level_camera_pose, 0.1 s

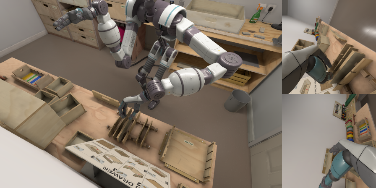R -377 310 742, -3 -8 -100, -95 32 1, 119, tips 21 -14 152, 30 130 154, 6 130 155. L -63 714 411, -25 82 -51, 90 0 -44, 18, tips 21 -39 153, 30 -77 155, 6 -77 154. Base. Camera 849, 2 77 64, 100 -3 0
R406578436497492400405532501119t500500500i500500500m500500500 L484678353475582449590500456018t500500500i500500500m500500500 B500500500

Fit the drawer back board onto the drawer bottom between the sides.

R406578435 L484679353475582449590500456018i500500499
